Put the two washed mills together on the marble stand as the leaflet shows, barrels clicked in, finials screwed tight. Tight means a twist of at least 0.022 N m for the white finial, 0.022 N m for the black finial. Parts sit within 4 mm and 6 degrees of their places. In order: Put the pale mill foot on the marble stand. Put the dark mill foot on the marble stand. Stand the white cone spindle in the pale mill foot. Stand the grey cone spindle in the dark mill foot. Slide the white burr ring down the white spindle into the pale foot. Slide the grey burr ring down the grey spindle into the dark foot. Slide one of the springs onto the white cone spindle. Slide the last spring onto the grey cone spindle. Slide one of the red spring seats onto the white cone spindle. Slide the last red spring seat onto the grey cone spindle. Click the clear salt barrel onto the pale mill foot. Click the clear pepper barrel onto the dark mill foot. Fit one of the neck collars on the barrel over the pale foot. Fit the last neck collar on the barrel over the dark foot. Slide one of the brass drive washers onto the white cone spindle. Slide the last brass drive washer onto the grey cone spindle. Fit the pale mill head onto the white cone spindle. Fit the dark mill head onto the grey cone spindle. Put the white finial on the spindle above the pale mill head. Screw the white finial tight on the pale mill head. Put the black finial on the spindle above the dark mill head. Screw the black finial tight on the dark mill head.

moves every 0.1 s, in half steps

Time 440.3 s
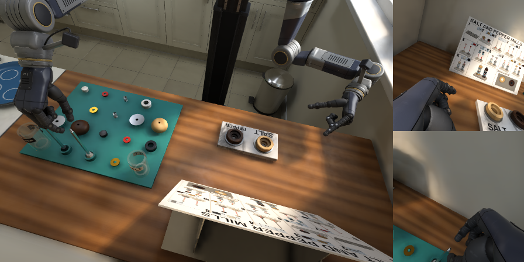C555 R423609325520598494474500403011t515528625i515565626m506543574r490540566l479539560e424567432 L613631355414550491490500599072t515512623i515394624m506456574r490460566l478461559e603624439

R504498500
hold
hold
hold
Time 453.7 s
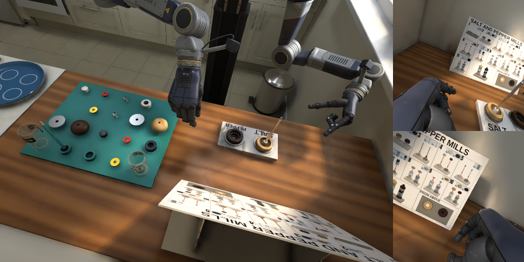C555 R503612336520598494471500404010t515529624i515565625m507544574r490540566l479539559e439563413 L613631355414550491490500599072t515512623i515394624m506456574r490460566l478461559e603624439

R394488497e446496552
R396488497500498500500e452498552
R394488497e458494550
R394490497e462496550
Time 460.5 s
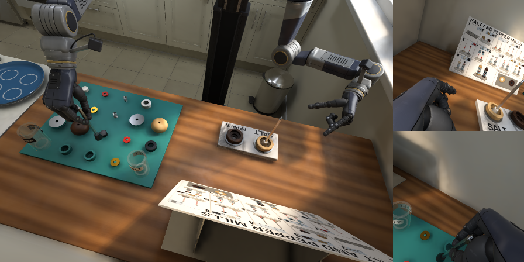C555 R430616335520598497475502403000t515537624i517553625m507545563r490542556l478542551e419567440 L612631355414550491490500599072t515512623i515394624m506456574r490460566l478461559e603624439

R602494517508502496500e504488484
R600494517510502496500e506484480
R600492517510502496500
R602494517510502496500
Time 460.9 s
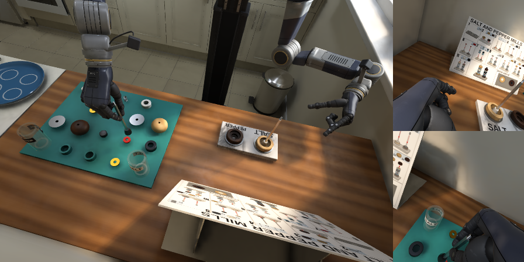C555 R455615339523597504473510404000t515537624i517553625m507545563r490542556l478542551e420564437 L613631355414550491490500599072t515512623i515394624m506456574r490460566l478461559e603624439

R600494517510502496500
R600492517510500498500e522486456
R600492517508500498500e524486456
R600494517508502496500t503511497r500501500e528486454
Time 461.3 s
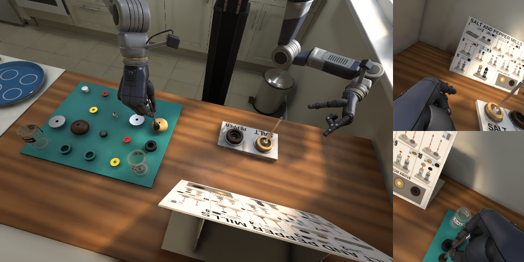C555 R475614342524597509472516405000t515537624i517553625m507545563r490542556l478542551e425562428 L613631355414550491490500599072t515512623i515394624m506456574r490460566l478461559e603624439

R600496517510502496500
R600494517510502496500
R600494517510502496500
R600494517510500496500e548490448
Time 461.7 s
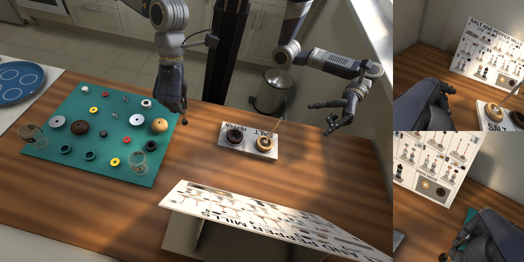C555 R500613346528595517471525407000t516537624i517553625m507545563r490543556l478542551e433561418 L613631355414550491490500599072t515512623i515394624m506456574r490460566l478461559e603624439

R600494517508500498500
R598498517506502498500
R596502513
R586508509e560498460
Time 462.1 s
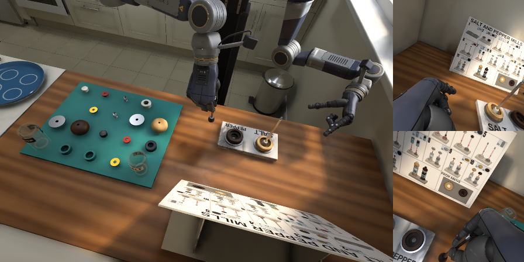C555 R521614349529594520471529409000t516537624i517553625m507545563r490543556l478542551e446560407 L613631355414550491490500599072t515512623i515394624m506456574r490460566l478461559e603624439

R574512505
R554514498
R536516498
R518510500
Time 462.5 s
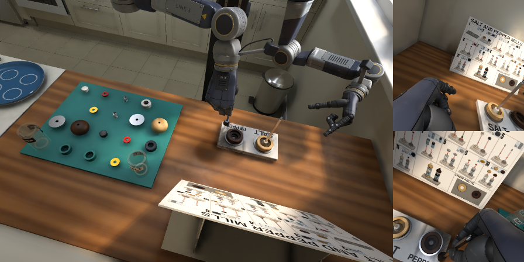C555 R532617348529594521471529409000t516537624i517553625m507545563r490543556l478542551e455561402 L613631355414550491490500599072t515512623i515394624m506456574r490460566l478461559e603624439

hold
hold
hold
hold
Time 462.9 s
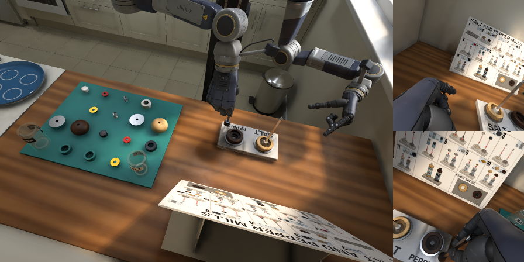C555 R532617348529594520471529409000t516537624i517553625m507545563r490543556l478542551e456561402 L613631355414550491490500599072t515512623i515394624m506456574r490460566l478461559e603624439

hold
hold
hold
R496498504
